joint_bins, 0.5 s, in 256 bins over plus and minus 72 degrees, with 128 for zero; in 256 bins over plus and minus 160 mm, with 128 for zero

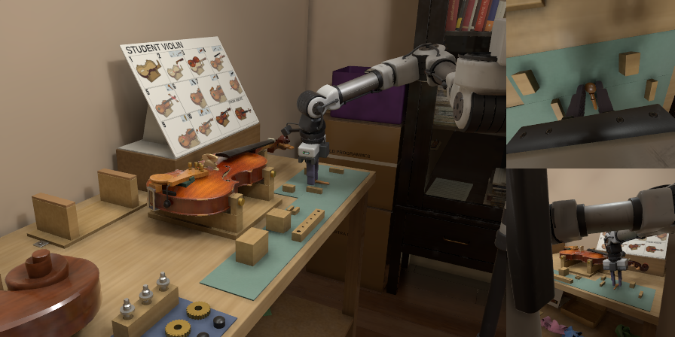R joints 76 100 -103 120 -94 80 -133, 636 -169 4, -1 -15 -99, -6 -99 15, 20. Torso joints 626. Base. Camera 362 1058 464, 33 -89 -33, -94 -35 0

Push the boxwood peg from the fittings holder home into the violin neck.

129 131 132 128 132 130 127 30 128 128 128 128
